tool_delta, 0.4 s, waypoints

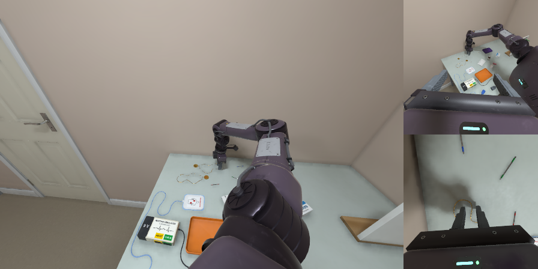R 113 627 620, 0 100 0, 10 0 -99, 24. L -341 129 108, 60 49 63, 73 -1 -69, 110. Base. Camera 654, 0 53 85, 100 0 0

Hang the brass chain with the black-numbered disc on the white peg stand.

R500503518 L500500500500500500500 B500500500
